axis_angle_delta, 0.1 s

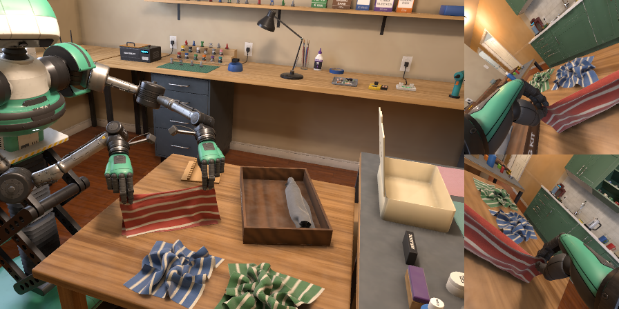R 498 -55 846, 20 -23 -95, 61 -73 31, 0, tips 16 42 123, 23 54 125, 5 52 124, -10 43 56, -22 42 51. L 686 92 870, 18 -24 -95, -61 74 -30, 0, tips 15 -42 122, 24 -53 125, 6 -53 124, -10 -43 56, -22 -42 51. Base. Camera 1129 -770 1425, -35 84 -42, 91 41 4

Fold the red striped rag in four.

right position: -0.9 1.0 -1.2; rotation: -0.77 -0.64 0.00 1.5; thumb: 0.2 1.6 -0.7; index: -0.2 -1.0 -0.4; middle: 0.0 -0.6 -0.3; ring: -0.1 -0.1 0.0; little: 0.1 -0.1 0.0
left position: -0.8 1.2 -1.3; rotation: -0.76 -0.64 0.00 2.0; thumb: 0.3 -1.5 -0.6; index: -0.2 0.9 -0.3; middle: 0.0 0.7 -0.4; ring: 0.0 0.1 0.1; little: 0.1 0.1 0.0
base: 0.0 0.0 0.0
